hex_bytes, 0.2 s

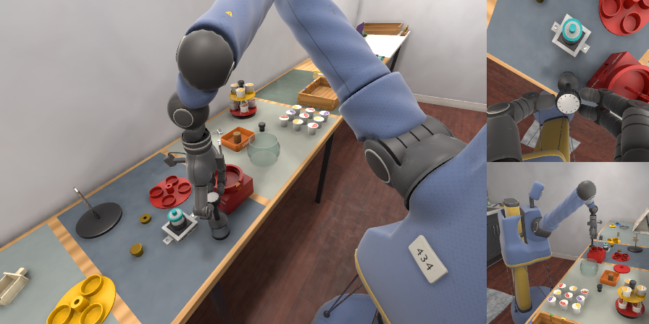R -115 437 382, 0 100 0, 14 -1 99, 37, tips 0 -31 158, 15 28 160, -15 29 160. Base. Camera 579, -5 63 78, 100 8 0

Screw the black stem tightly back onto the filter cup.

800800800800800800D0380080E8008007E18008007E1800800800800
